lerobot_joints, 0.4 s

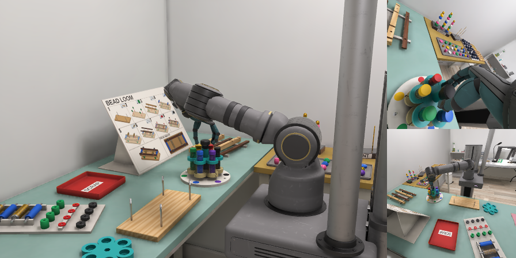R joints -5 71 -75 61 30 88 95, 446 -311 140, 1 0 -100, -83 -56 -1, 44, tips 13 11 105, 18 67 106, 3 68 106. Torso joints 539. Base. Camera -101 894 501, 43 -87 -23, -90 -44 -1
{"j1.pos": -5.1, "j2.pos": 71.3, "j3.pos": -74.8, "j4.pos": 61.4, "j5.pos": 29.8, "j6.pos": 88.2, "j7.pos": 94.6, "grip.pos": 55, "thumb_x.pos": 12.8, "thumb_y.pos": 11.0, "thumb_z.pos": 104.8, "index_x.pos": 17.6, "index_y.pos": 67.4, "index_z.pos": 105.7, "middle_x.pos": 3.4, "middle_y.pos": 68.3, "middle_z.pos": 105.8, "t1.pos": 538.7, "forward.pos": 0.0, "left.pos": 0.0, "turn_left.pos": 0.0}

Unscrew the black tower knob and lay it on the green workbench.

{"j1.pos": 4.8, "j2.pos": 74.5, "j3.pos": -73.0, "j4.pos": 46.2, "j5.pos": 32.9, "j6.pos": 103.0, "j7.pos": 109.9, "grip.pos": 56, "thumb_x.pos": 12.6, "thumb_y.pos": 11.1, "thumb_z.pos": 104.9, "index_x.pos": 17.5, "index_y.pos": 67.6, "index_z.pos": 105.7, "middle_x.pos": 3.4, "middle_y.pos": 68.4, "middle_z.pos": 105.8, "t1.pos": 538.6, "forward.pos": 0.1, "left.pos": 0.0, "turn_left.pos": 0.0}
